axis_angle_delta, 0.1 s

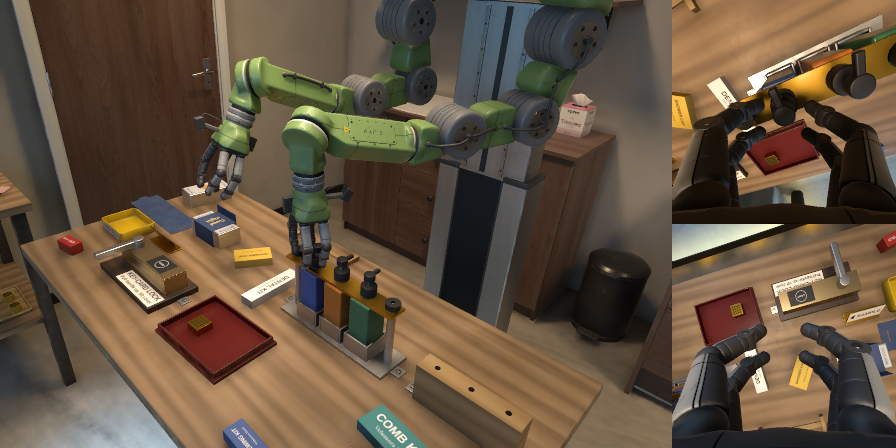R 620 -274 1061, 46 -6 -88, -24 -97 -6, 37, tips 18 -26 146, 18 26 146, -18 26 146, -18 -26 146. L 570 -18 984, -1 0 -100, 42 91 0, 44, tips 18 30 146, 18 -30 147, -18 -30 146, -18 30 146. Base. Camera 1131 599 1496, -63 -62 -47, -71 71 3

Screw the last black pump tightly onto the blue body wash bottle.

right gripper: 3.7; thumb: 0.0 0.0 0.0; index: 0.0 0.1 0.0; middle: 0.0 0.0 0.0; ring: 0.0 0.0 0.0
left position: -0.1 0.3 3.5; rotation: -0.44 -0.90 0.00 1.0; gripper: 6.1; thumb: 0.0 0.8 0.0; index: 0.0 -0.9 0.0; middle: 0.0 -0.8 0.0; ring: 0.0 0.8 0.0
base: 0.0 0.0 0.0
